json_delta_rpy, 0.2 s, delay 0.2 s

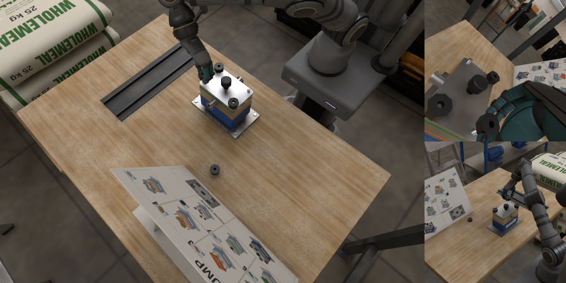R 490 -179 1004, 1 1 -100, 26 96 2, 23, tips 12 20 104, 20 56 105, 5 55 105. Base. Camera 825 200 1603, -30 -32 -90, -70 72 -2

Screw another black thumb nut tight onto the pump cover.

{"arm": {"position": {"x": -0.1, "y": 0.0, "z": -5.6}, "grip": 0.10}}
